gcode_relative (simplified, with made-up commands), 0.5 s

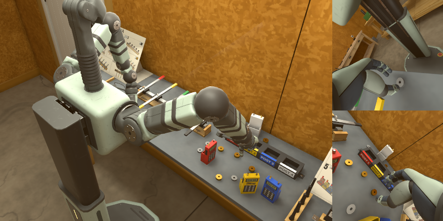R 406 -442 138, 1 0 -100, 100 2 1, 33, tips 13 17 104, 20 62 105, 5 62 105, -8 34 55. L 306 141 48, 0 0 -100, 64 77 0, 33, tips 13 -17 105, 20 -62 105, 5 -62 106, -8 -34 56. Base. Camera -376 -762 1031, 55 53 -65, 68 -73 -2

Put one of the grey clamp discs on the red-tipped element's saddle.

T1 G91 G1 X0.3 Y0.2 Z-0.1 A0.0 B0.0 C0.0 S32.7
T2 G91 G1 X1.2 Y-0.6 Z-33.1 A0.1 B0.2 C0.0 S27.0
T2 M100 (thumb) -0.1 -4.7 0.0
T2 M100 (index) 0.0 3.6 0.0
T2 M100 (middle) 0.0 4.3 0.0
